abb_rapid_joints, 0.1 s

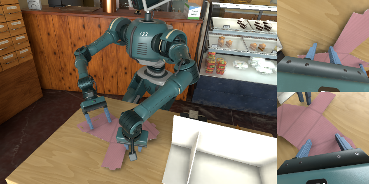R joints 69 4 -86 68 -94 41 -23, 512 181 17, 13 71 -69, 98 -18 0, 80. L joints 92 47 -115 55 -61 88 38, 501 394 19, -29 -21 -93, 58 -81 0, 40. Torso joints 328. Base. Camera 883 777 602, -62 -60 -51, -71 70 4
T_ROB_R: MoveAbsJ [69.5,3.6,-86.1,68.2,-93.8,40.7,-22.5], vmax, fine, tool0;
T_ROB_R: g_MoveTo 80.0;
T_ROB_L: MoveAbsJ [92.1,46.9,-115.5,54.6,-60.7,88.1,37.8], vmax, fine, tool0;
T_ROB_L: g_MoveTo 40.2;
Set_torso [328.0];
Set_base [0.0,0.0,0.0];

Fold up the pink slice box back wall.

T_ROB_R: MoveAbsJ [69.2,3.3,-86.3,67.5,-93.5,41.2,-22.8], vmax, fine, tool0;
T_ROB_L: MoveAbsJ [91.5,49.8,-112.8,55.5,-57.6,86.8,35.3], vmax, fine, tool0;
T_ROB_L: g_MoveTo 40.5;
